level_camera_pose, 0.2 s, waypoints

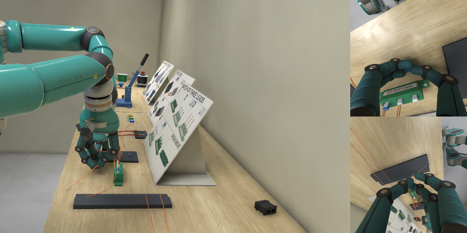R -149 304 789, 4 97 25, -99 1 13, 0, tips 0 2 144, 12 20 145, -12 5 147. L -213 420 1043, -7 100 -3, 26 5 96, 1, tips 0 11 129, 12 -1 128, -12 -13 131. Base. Camera 435, 2 22 98, 100 -9 0
R463576447504597525401501513000t500500500i500500500m500500500 L447605511493600497526505596001t500500500i500500500m500500500 B500500500

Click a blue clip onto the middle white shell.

R463576447505597525401501513000t500505497m500491496 L448606507494600497526505596000t500494496m500509495 B499500500
